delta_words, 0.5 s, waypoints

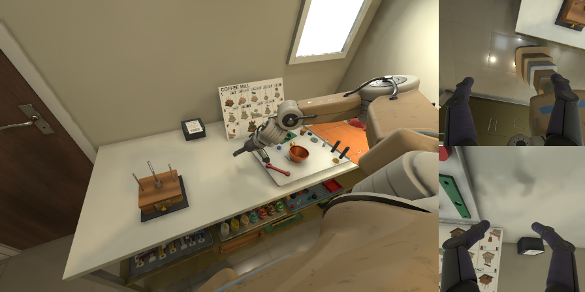R 112 502 521, -27 84 48, -87 0 -49, 70, tips 0 -45 146, 0 41 146. L -417 156 -16, 0 100 0, 81 0 58, 126, tips 0 75 146, 0 -74 147. Base. Head -36 42. Camera 594, 0 67 74, 100 0 0

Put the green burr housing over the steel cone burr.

R right 143 down 13 away 150 tipnear 1 ccw 4 tipright 1 open 1t500501500i500503500 L away 1 tipaway 0 B500500500
